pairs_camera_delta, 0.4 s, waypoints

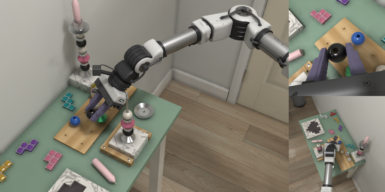R -160 52 1130, -64 71 30, -47 -67 58, 32. Camera 977, 1 -66 -75

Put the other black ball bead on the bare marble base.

position x=+60 y=-79 z=-127 rotation rx=+0.0 ry=+2.1 rz=+2.4 grip=-6
